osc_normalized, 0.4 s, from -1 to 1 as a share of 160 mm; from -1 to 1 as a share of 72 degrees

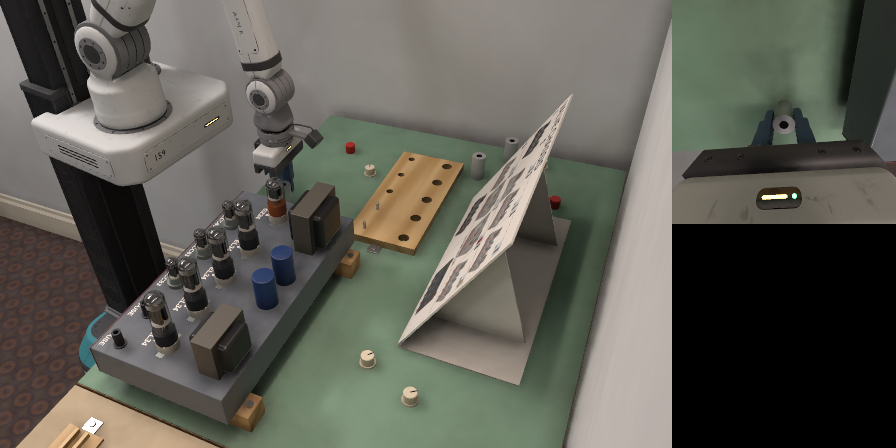R 418 47 41, 0 1 -100, 14 -99 0, 27. Base. Camera 1132 -745 795, -47 63 -62, 83 56 -6

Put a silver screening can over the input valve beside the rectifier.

[0.029, -0.147, 0.427, 0.000, 0.000, 0.000, 0.99, 0.000, 0.000, 0.000]
